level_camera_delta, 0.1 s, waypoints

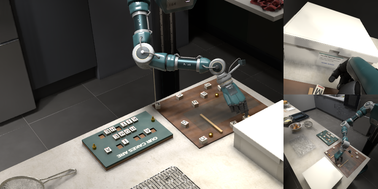R 352 1200 1569, 29 95 9, 29 0 -96, 25, tips 15 19 124, 15 75 126, 6 43 74, -10 40 66, -21 39 59. Base. Camera 1268, -4 57 82, 100 7 0

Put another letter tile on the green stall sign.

R512520501499499501499t500499500i500500500m500500499r500500500l501500500 B500500500
